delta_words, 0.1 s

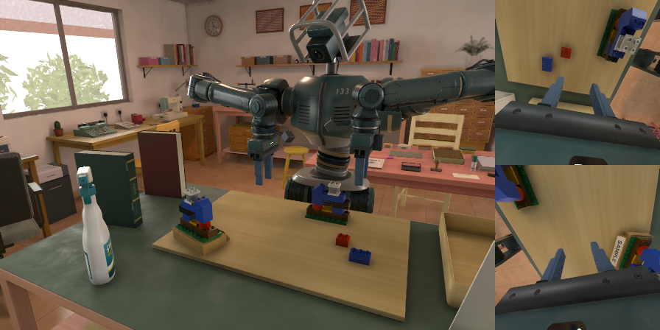R 40 312 883, 0 100 0, -48 -1 -88, 50. L 287 282 785, 0 100 0, 48 0 88, 50. Base. Camera 474, -1 29 96, 100 3 0

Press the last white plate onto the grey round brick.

done
